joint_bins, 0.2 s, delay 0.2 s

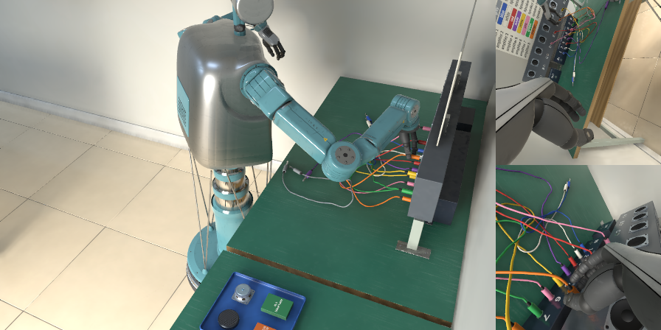R joints 45 56 -31 100 62 -75 -26, 530 -362 164, 7 -31 -95, 69 70 -18, 19, tips 15 28 124, 21 62 125, 3 62 125. L joints -28 60 46 118 96 -73 -68, 369 440 203, 31 14 -94, -40 92 0, 24, tips 15 -27 124, 21 -66 125, 4 -66 125. Torso joints 292. Base. Camera -343 -1375 1114, 23 75 -62, 95 -32 -4

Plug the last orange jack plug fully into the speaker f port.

104 137 133 150 98 151 146 48 128 128 128 128 128 128 128 129 128 128 128 128 128 128 128 128 65 128 128 128 128 128 128 128 128 128 128 128 128 128
